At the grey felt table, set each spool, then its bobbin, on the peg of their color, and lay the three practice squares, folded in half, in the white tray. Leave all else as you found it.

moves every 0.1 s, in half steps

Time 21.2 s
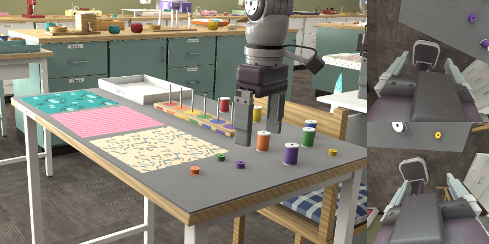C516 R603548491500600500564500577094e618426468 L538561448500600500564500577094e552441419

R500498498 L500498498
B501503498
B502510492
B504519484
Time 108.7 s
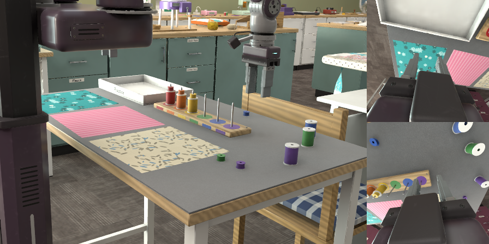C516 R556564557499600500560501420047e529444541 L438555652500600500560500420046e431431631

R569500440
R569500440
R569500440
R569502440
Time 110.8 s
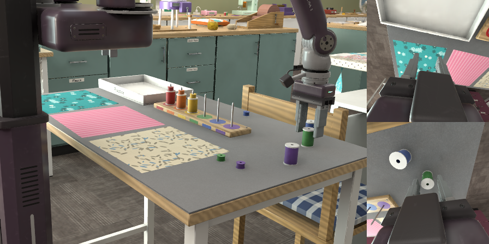C516 R584583533500600500560500420047e547468523 L438555652500600500560500420046e431431631

R498526500
R498518498
hold
hold
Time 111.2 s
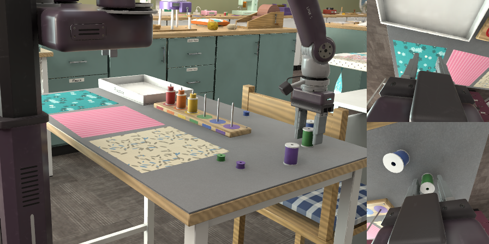C516 R584588533500600500560500420047e547472523 L438555652500600500560500420046e431431631

hold
hold
hold
R498498502
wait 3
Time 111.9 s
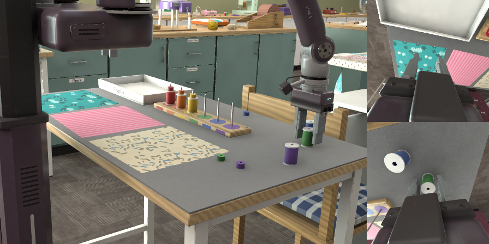C516 R584588533500600500560500420047e547472524 L438555652500600500560500420046e431431631

R498498498500500500497
hold
R498498500500500500497
hold
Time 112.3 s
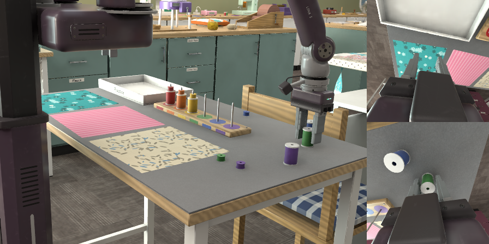C516 R584588533500600500560500420041e547472523 L438555652500600500560500420046e431431631

R498498500500500500497
hold
R498498498500500500497
hold
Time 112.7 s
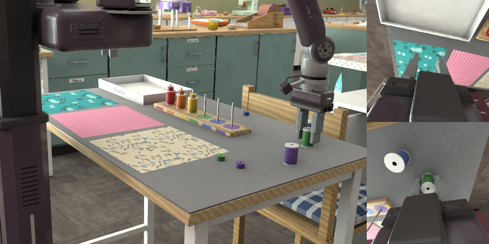C516 R584588533500600500560500420035e547472524 L438555652500600500560500420046e431431631

R500498500500500500497
hold
R498498500500500498497
hold
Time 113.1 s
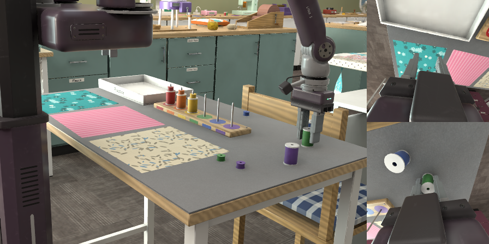C516 R584588533500600500560500420030e547472524 L438555652500600500560500420046e431431631

R498498498500500500497
hold
hold
hold
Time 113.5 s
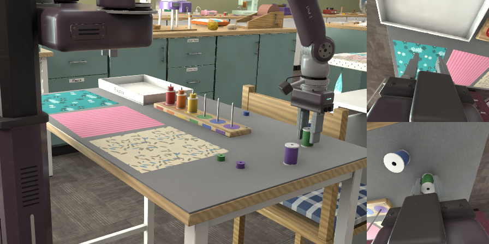C516 R584588533500600500560500420030e547472523 L438555652500600500560500420046e431431631

R498484500
R498468500
R498444500
R498426502
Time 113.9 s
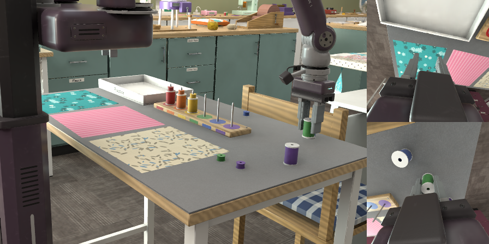C516 R584581533501600500560499420030e546466523 L438555652500600500560500420046e431431631

R491416504
R481416512
R463430527
R446450539
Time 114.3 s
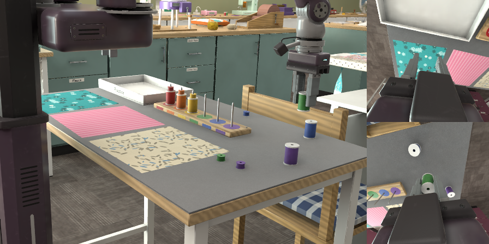C516 R579564537501600500560499420030e541451525 L438555652500600500560500420046e431431631

R436472549
R428488556
R426496557
R426498555
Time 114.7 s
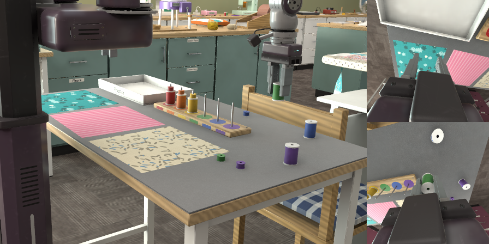C516 R566561547501600499560499420030e533444533 L438555652500600500560500420046e431431631

R426498555
R424500555
R426500555
R426500555
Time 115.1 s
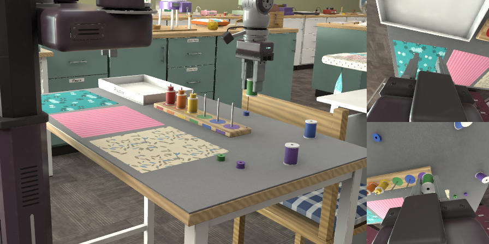C516 R548561561501600499560499420030e525441542 L438555652500600500560500420046e431431631

R426498555
R426498555
R426498555e460494549 Le500500498
R429500554
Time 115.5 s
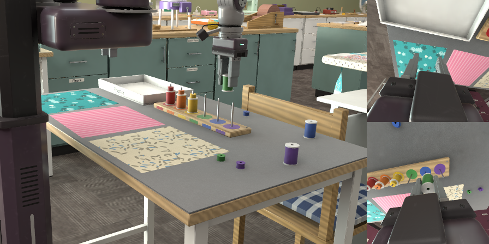C516 R532561573501600499560499420030e516439552 L438555652500600500560500420046e431431630

R431504552
R437508545
R451510534
R466510523
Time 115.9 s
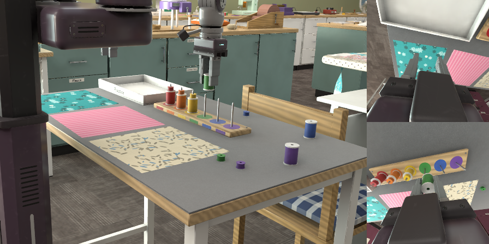C516 R521563581501600499560499420030e508440560 L438555652500600500560500420046e431431630

R483506511
hold
hold
hold
hold
